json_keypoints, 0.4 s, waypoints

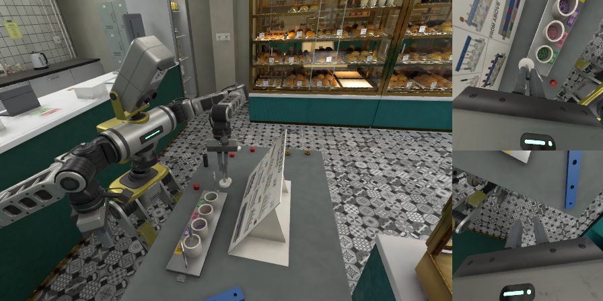R 295 -360 1043, 0 0 -100, 78 -62 0, 23. L 391 66 1024, 8 -17 -98, -91 -42 0, 9. Base. Camera 783 -521 1529, -46 72 -52, 86 51 -6
{"right": {"points": [295.0, -359.9, 1162.9, 277.8, -346.4, 1042.9, 311.7, -373.4, 1042.8]}, "left": {"points": [381.6, 86.6, 1141.4, 378.1, 59.7, 1023.7, 404.4, 71.9, 1023.7]}, "base": [0.0, 0.0, 0.000]}

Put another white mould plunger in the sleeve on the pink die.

{"right": {"points": [294.7, -360.4, 1162.7, 277.5, -346.7, 1042.7, 311.5, -373.6, 1042.6]}, "left": {"points": [373.2, -18.6, 1131.0, 370.9, -44.3, 1013.3, 389.9, -38.1, 1013.3]}, "base": [-0.2, 0.0, 0.000]}
